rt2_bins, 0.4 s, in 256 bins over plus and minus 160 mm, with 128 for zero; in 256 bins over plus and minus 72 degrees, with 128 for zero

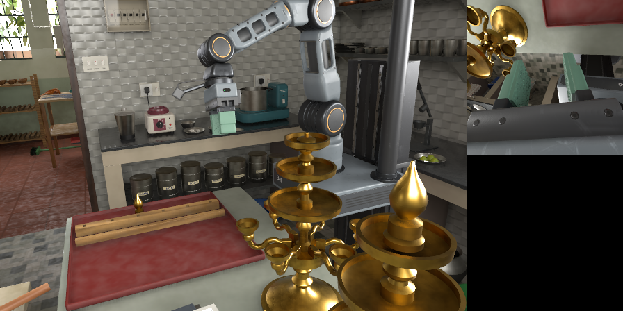R 440 139 321, 4 29 -96, 2 -96 -29, 44. Base. Camera 727 946 528, -34 -89 -31, -93 37 -3

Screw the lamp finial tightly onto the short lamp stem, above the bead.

0 163 53 98 115 119 190 136 128 128 128
